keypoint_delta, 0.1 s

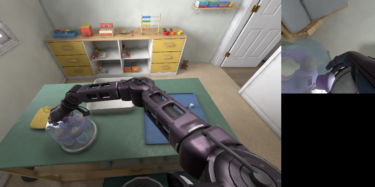R -374 487 282, -33 89 32, -75 -4 -66, 56, tips 12 5 105, 18 75 106, 2 73 106, -11 71 103, -25 74 92. Base. Head -24 47. Camera 695, 0 73 68, 100 0 0

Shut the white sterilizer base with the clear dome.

R500500500511501510489499490t500492500i499506499m501508499r500510500l502506498 B500500500
